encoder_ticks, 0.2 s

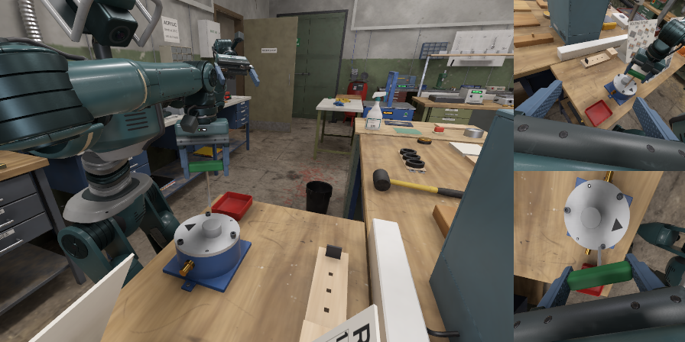R joints 104 43 -91 127 -77 91 155, 336 -132 211, 0 0 -100, -95 -32 0, 79. L joints 41 67 5 134 -69 77 8, 349 193 394, 45 -74 -50, -83 -56 8, 110. Torso joints 438. Base. Camera 534 -627 443, -14 90 -40, 99 16 0
3234,2540,1010,3492,1173,3081,3810,79,2518,2812,2105,3568,1265,2919,2133,110,438,0,0,2048

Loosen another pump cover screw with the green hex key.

3218,2530,998,3511,1151,3065,3837,70,2517,2811,2106,3568,1265,2919,2133,110,438,0,0,2048
